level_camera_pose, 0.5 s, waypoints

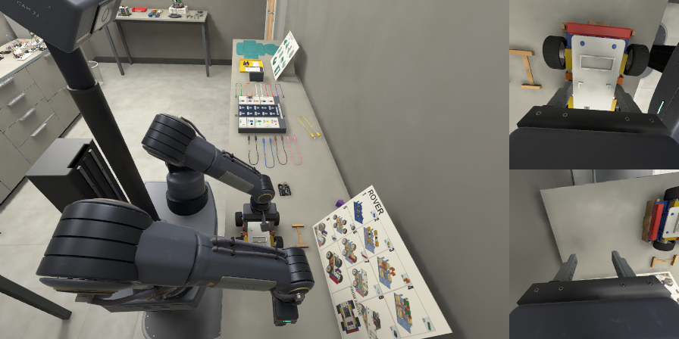R 87 662 170, 0 100 0, -3 0 100, 66. L 46 768 457, 0 100 1, -100 0 -5, 80. Base. Camera 853, 3 71 70, 100 -4 0
R522665293500600500497500600066 L511692364500600501400500495080 B500500500

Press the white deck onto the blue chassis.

L511691368500600499400500495087
